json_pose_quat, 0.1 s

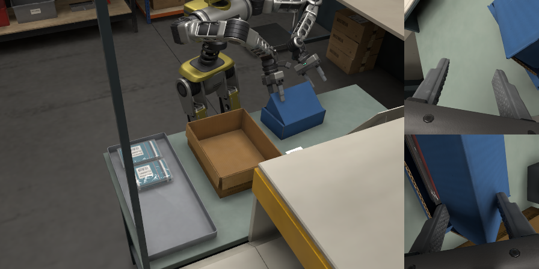R 419 19 136, 53 -11 -84, 82 -17 54, 60. L 468 245 153, 74 8 -67, -59 -40 -70, 55. Base. Camera 1296 -1187 1200, -57 49 -66, 65 76 0
{"right": {"position": [0.419, 0.019, 0.136], "rotation": [0.219, 0.743, 0.606, 0.179], "gripper": 0.060}, "left": {"position": [0.468, 0.245, 0.153], "rotation": [0.251, -0.776, 0.485, -0.317], "gripper": 0.055}, "base": [0.000, 0.000, 0.000]}

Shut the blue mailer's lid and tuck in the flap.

{"right": {"position": [0.416, 0.019, 0.124], "rotation": [0.249, 0.734, 0.598, 0.205], "gripper": 0.057}, "left": {"position": [0.483, 0.251, 0.165], "rotation": [0.270, -0.726, 0.595, -0.215], "gripper": 0.059}}
